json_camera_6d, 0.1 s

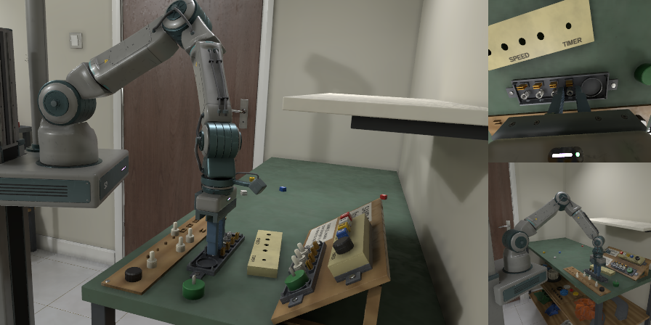R -60 175 805, -6 98 20, -31 18 -94, 21. Base. Camera 1164, 6 -98 -20
{"arm": {"position": [-0.060, 0.175, 0.805], "rotation": [0.950, 0.114, -0.289, -0.306, 0.175, -0.936], "gripper": 0.021}, "base": [0.000, 0.000, 0.000]}

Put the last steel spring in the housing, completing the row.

{"arm": {"position": [-0.060, 0.175, 0.805], "rotation": [0.950, 0.114, -0.290, -0.307, 0.176, -0.935], "gripper": 0.026}, "base": [0.000, 0.000, 0.000]}
